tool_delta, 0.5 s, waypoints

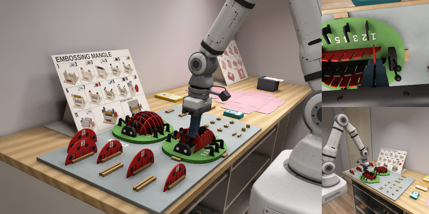R 140 376 1013, 0 100 -1, -54 -1 -84, 2. Base. Camera 459, 3 28 96, 100 -10 0

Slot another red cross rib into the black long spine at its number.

R501499513500500500498 B500500500
